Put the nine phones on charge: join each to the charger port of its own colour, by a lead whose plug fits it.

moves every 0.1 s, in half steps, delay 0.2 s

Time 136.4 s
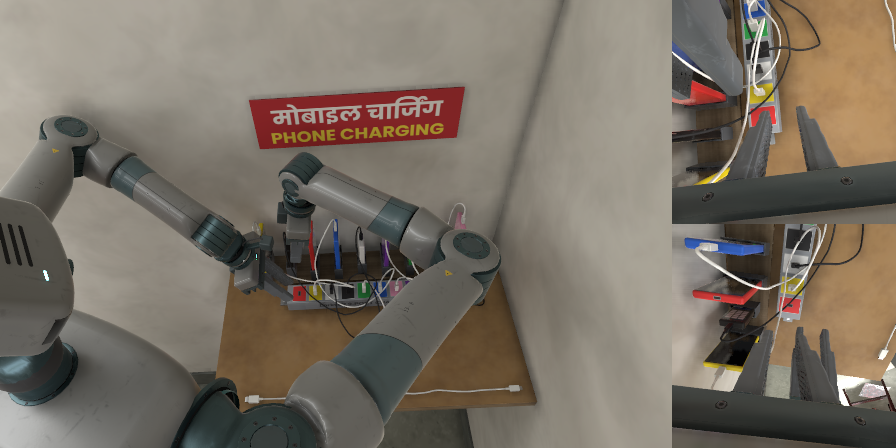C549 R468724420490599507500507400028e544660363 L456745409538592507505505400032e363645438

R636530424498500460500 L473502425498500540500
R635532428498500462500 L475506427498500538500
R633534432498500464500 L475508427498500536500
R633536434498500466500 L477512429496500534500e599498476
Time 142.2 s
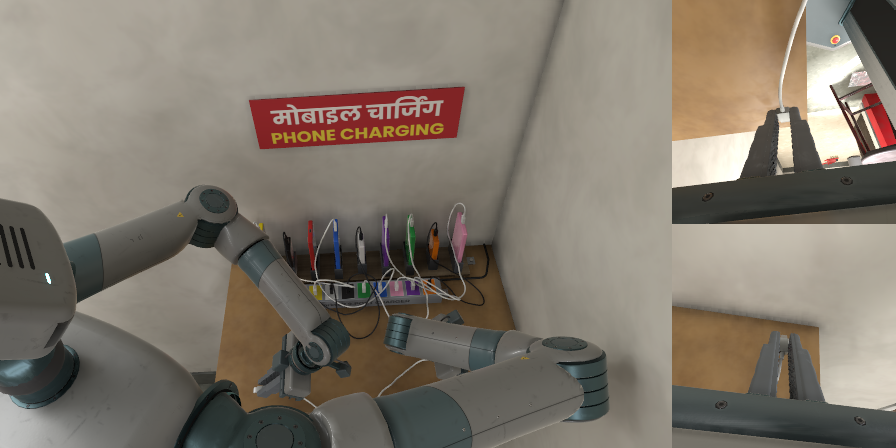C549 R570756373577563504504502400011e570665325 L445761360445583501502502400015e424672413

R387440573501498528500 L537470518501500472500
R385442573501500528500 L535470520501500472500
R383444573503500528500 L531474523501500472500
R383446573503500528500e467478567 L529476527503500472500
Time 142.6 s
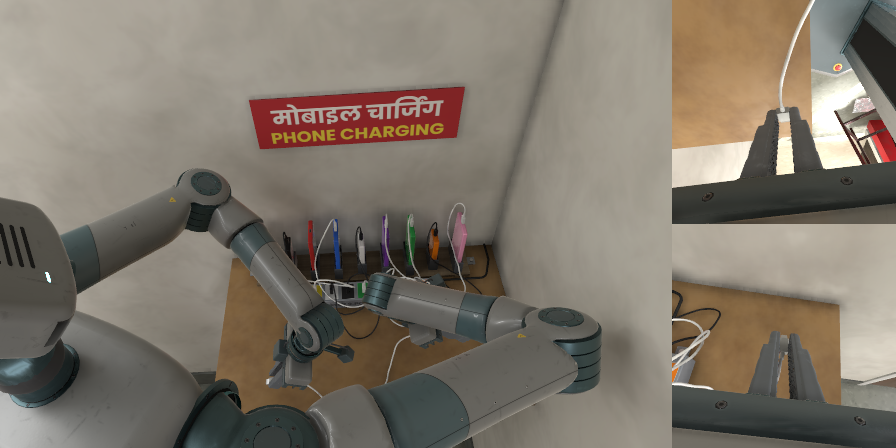C549 R553746386566575505504503400011e567661334 L452756363459591502502503400015e421666417

R381448573503498528500e465478566 L525478531503500470500
R379452573503498530500e461480566 L523480533503500470500
R377454573503498530500 L520482537503500470500
R377454573503500530500 L518484541503500470500
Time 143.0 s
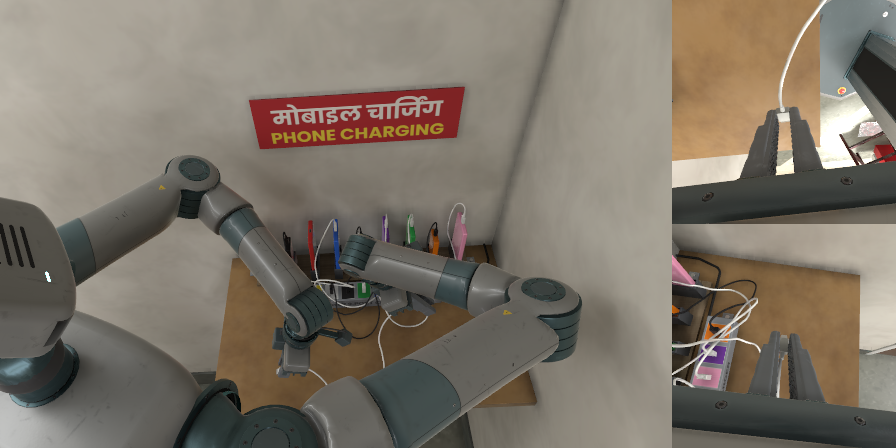C549 R534738398553584506504505400011e561657344 L457752367474596504503504400015e415661422

R377456575503500532500 L514488545503500468500
R377458575502500534500 L512490551504500466500
R374462576502498536500 L509492558504500464500e414490538
R374464578502498538500 L507494566504500462500e400492540
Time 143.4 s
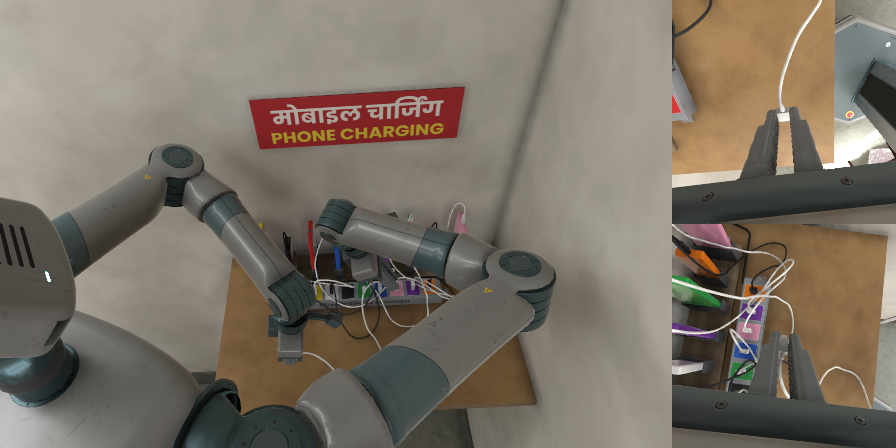C549 R514731410538592507503506400011e553656355 L460750374491599505504506400015e405659427

R374468580502498542500 L501498576504500458500
R376470581504500544500 L498502584502500454500
R386478579504500548500 L496508592502500452500
R397484575504500548500e467520525 L494512596502500450500
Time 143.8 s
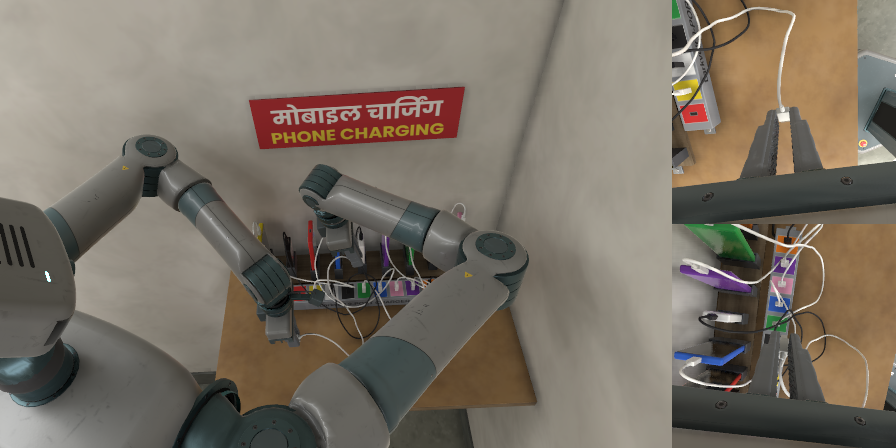C549 R494725423517598508502507400011e545656363 L462749386513599507505507400015e388659433

R415492570504498550500e475530513 L492516598504500450500
R433498565504498550500 L490518598504500450500
R451506556502498550500 L490522594504500450500
R466512551502500550500 L492524590504500450500
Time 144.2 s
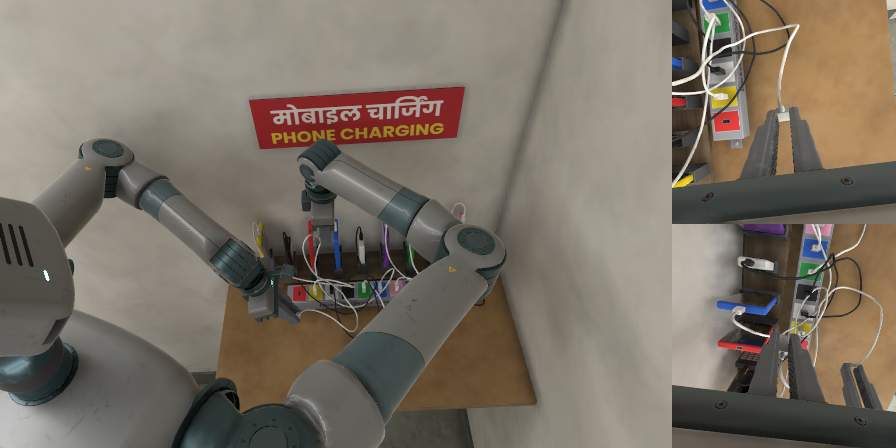C549 R477723435490599509500509400011e541660366 L461751402539592508507506400015e361665435

R478516543502500548500 L494526580504500452500
R488518538502500544500 L495526568504500454500
R495520530502500536500 L496524552502500462500
R499518524503500528500 L494522538501500472500
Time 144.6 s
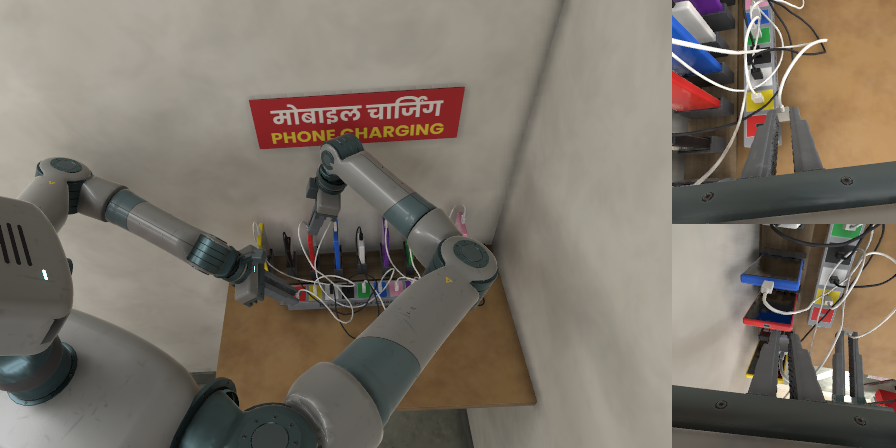C549 R471725444463592508499509400011e539669364 L459756416562578510508506401015e339674429

R499514516501500516500 L497516526501500482500
R501510512 L499512518
R500506506 L500508510
hold
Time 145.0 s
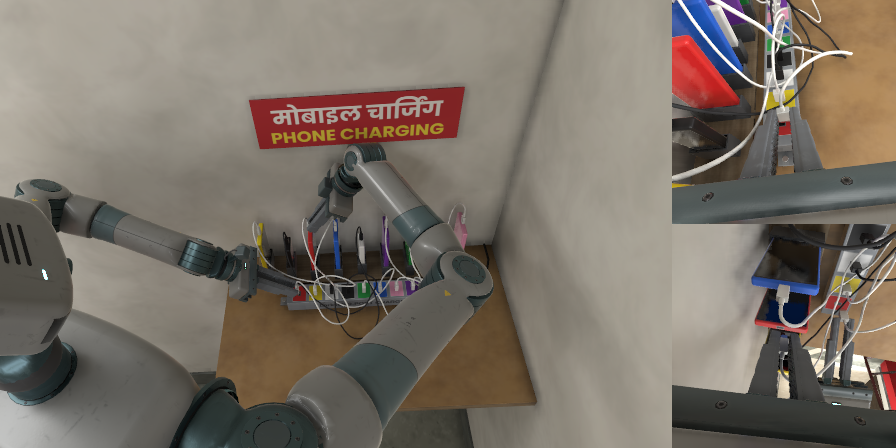C549 R471728448449585509498509400011e538674363 L459759423574567510509505401015e332680425

hold
hold
hold
hold
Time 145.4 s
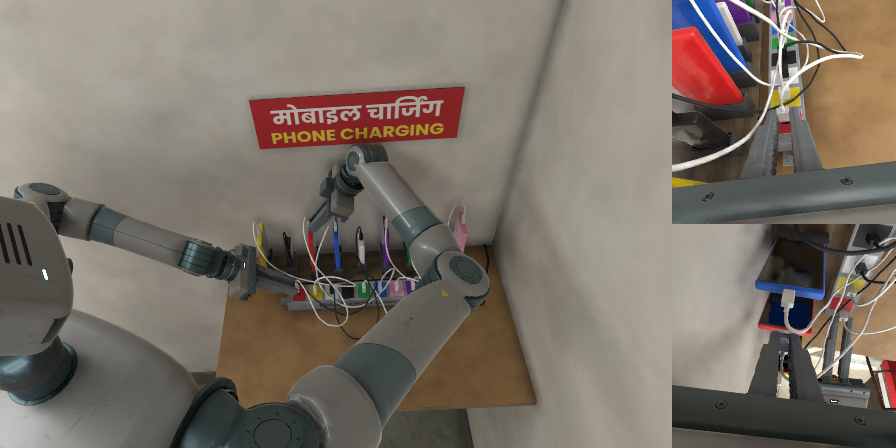C549 R471729449449585509497509400011e537674364 L459760424574566510509505401015e331680424

L502498496
R502498496 L504498496
hold
L502498496
hold
R500498496
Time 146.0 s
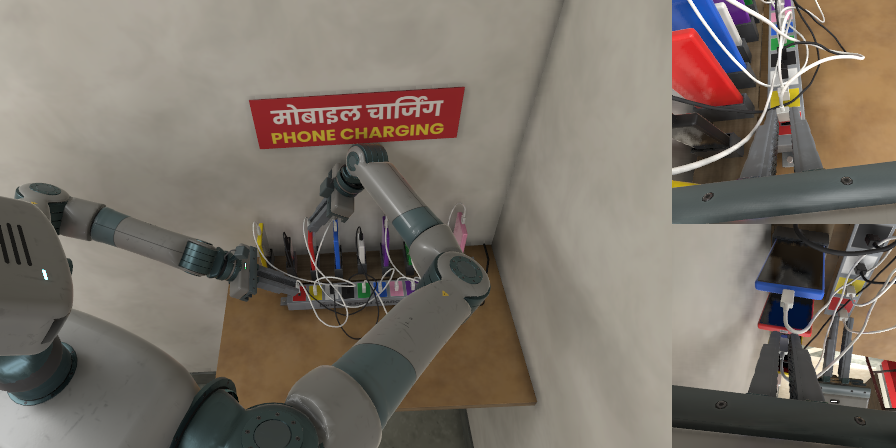C549 R471729449449585509497509400011e538674363 L459760424574566510509505401015e332680424

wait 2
R500502498498498502500 L500504498498504500500
R498506500494496502500 L500510500498506502500
R498508502 L500512500
R498512502 L500512500
R500514498 L498516498
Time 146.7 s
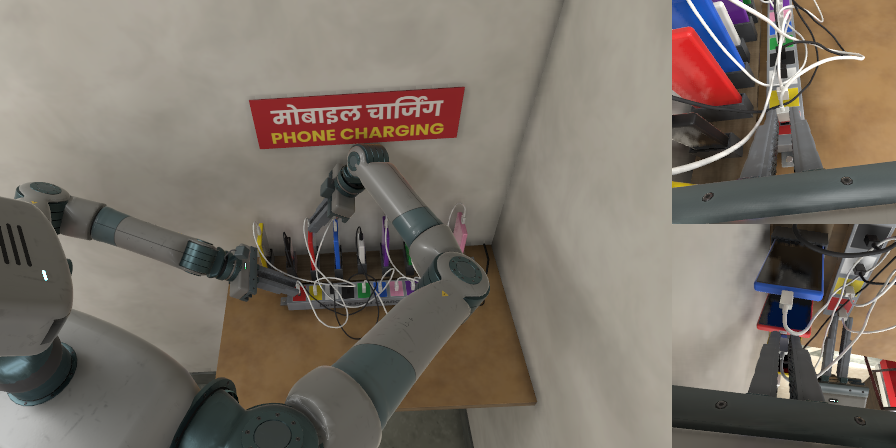C549 R471729449448585507499507400011e536674365 L459761424574567508507504400015e333679425

R500518496 L498518496
L498516496
hold
R502514496 L498512498498500502500
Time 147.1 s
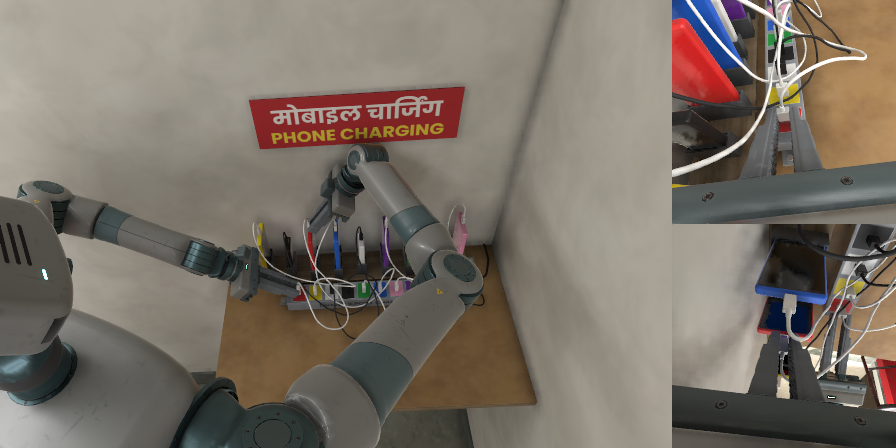C549 R471731450448585506499507400011e535675365 L459763424574566508507505400015e333681425

hold
hold
R500512496
R500514496 L498512496
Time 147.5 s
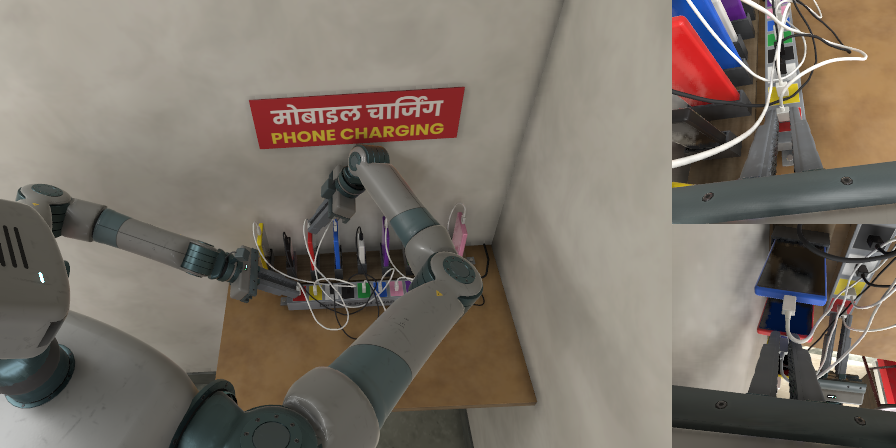C549 R471731450447585506499507400011e535675365 L459763424575566508506504400015e333681425

R500518496 L498518496
R500524496 L498524496
R500528496 L498530496
R500526496 L496530496
hold
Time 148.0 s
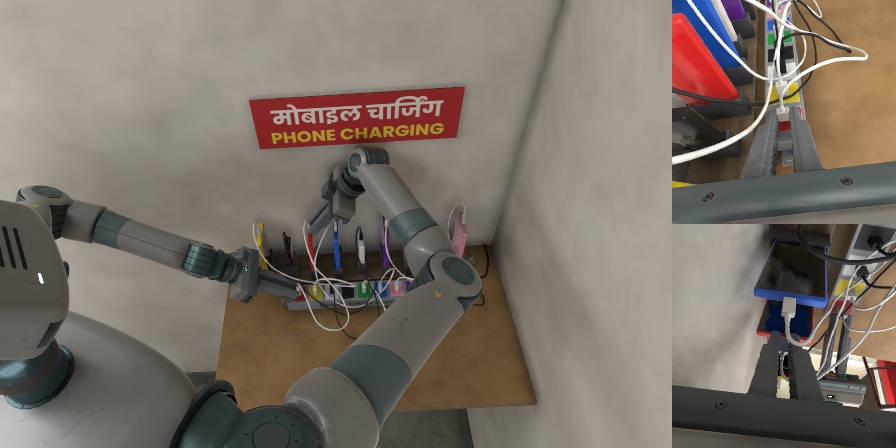C549 R471732450447584506499507400011e535676365 L459764424575565508507505400015e333682424

hold
hold
R502514494 L498514496
R502504494 L498504496
R500498494 L498498496e515476517
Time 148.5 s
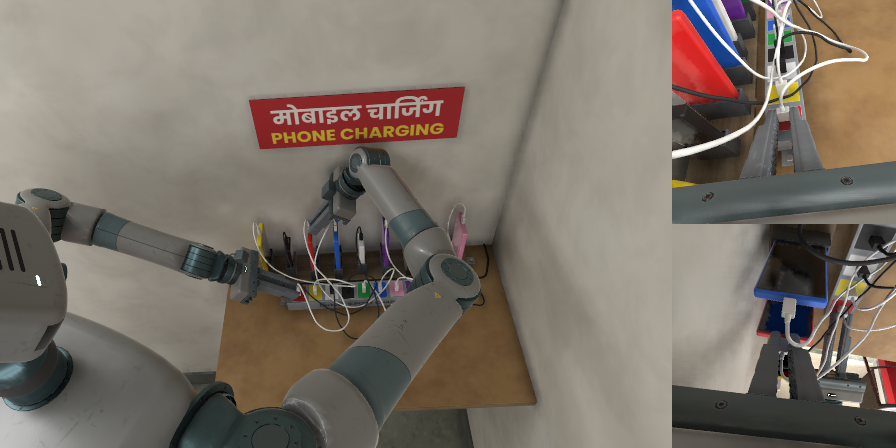C549 R471732450446584507499507400011e534676365 L459764424576564508507505400015e332683424

R500496494 L498494496e513478515
hold
hold
hold
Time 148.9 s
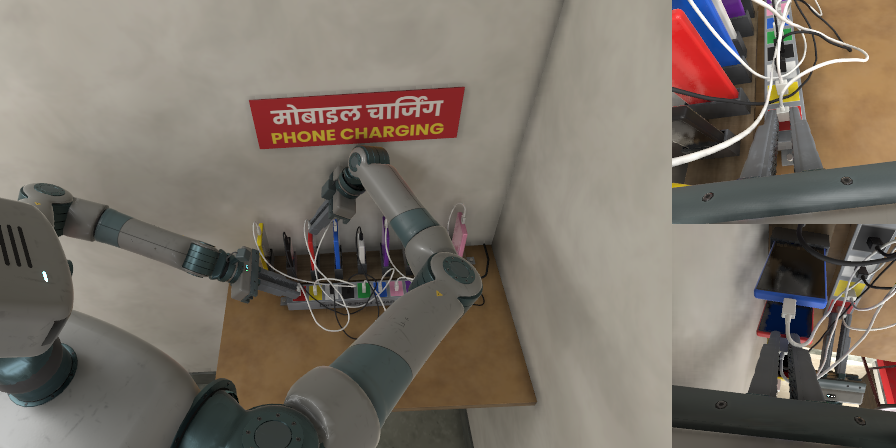C549 R471732450448585506499506400011e535675365 L459764424574567507506504400015e334680425

R498496496 L498494496
hold
hold
hold
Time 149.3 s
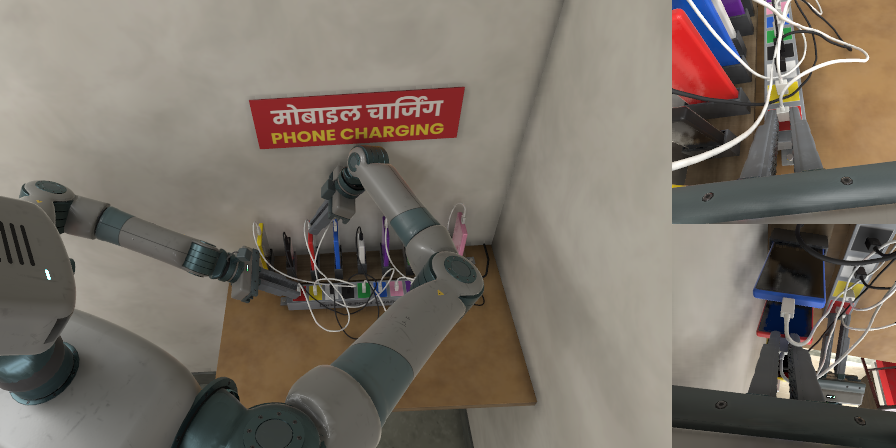C549 R471732449448585506499506400011e535675365 L459764424574567508507504400015e334680425

L498496496
R500498496500500500519 L498500496500500500515
hold
R500500496
hold
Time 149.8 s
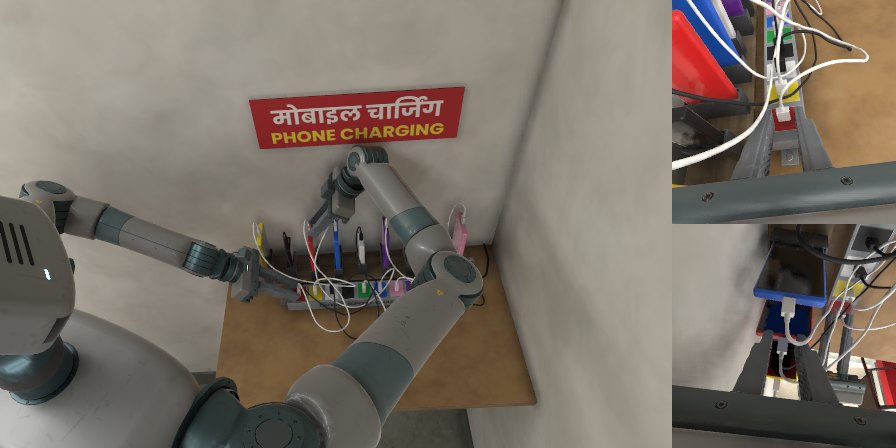C549 R471732449448585506499506400030e535675365 L459764424574567508506504400030e334680425

R500500498 L500498498
R506490494 L496486498
R513478485e516486493 L488468493
R528456463 L476442489
